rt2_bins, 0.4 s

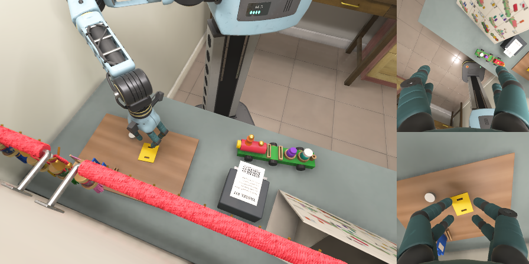R 338 -423 868, 2 0 -100, 68 74 2, 36, tips 18 -26 131, 19 26 131, -19 25 131, -19 -25 131. L 539 205 1262, 0 0 -100, 0 -100 0, 112, tips 19 66 131, 19 -66 131, -19 -66 131, -19 66 131. Base. Camera 694 -369 1463, -49 14 -86, 23 97 3

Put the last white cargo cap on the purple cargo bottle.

0 102 88 115 129 127 108 173 128 128 128 128 128 128 128 128 128 128 128 128 128 128 128 128 128 128 0 128 128 128 128 128 128 128 128 128 128 128 128 128 128 128
